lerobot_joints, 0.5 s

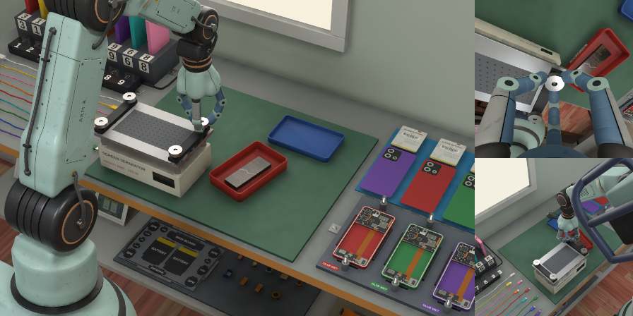R joints 1 11 112 0 48 95, 416 -5 142, 1 0 -100, -10 -100 0, 23, tips 0 -19 146, 18 10 146, -16 10 146. Torso joints 236. Base. Camera -679 -787 1222, 63 40 -66, 52 -85 -2
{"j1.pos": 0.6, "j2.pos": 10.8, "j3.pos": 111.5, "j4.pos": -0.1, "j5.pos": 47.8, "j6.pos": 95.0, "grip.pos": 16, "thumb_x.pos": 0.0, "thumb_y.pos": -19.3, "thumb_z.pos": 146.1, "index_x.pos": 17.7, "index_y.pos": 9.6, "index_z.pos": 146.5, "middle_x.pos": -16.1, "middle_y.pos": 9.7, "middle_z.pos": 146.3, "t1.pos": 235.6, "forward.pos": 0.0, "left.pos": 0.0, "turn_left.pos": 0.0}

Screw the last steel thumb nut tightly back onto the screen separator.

{"j1.pos": 0.5, "j2.pos": 10.8, "j3.pos": 111.6, "j4.pos": -0.3, "j5.pos": 47.5, "j6.pos": 153.9, "grip.pos": 6, "thumb_x.pos": 1.0, "thumb_y.pos": -7.2, "thumb_z.pos": 141.1, "index_x.pos": -0.7, "index_y.pos": 1.0, "index_z.pos": 136.8, "middle_x.pos": -0.4, "middle_y.pos": 1.8, "middle_z.pos": 138.5, "t1.pos": 235.6, "forward.pos": 0.0, "left.pos": -0.1, "turn_left.pos": 0.0}
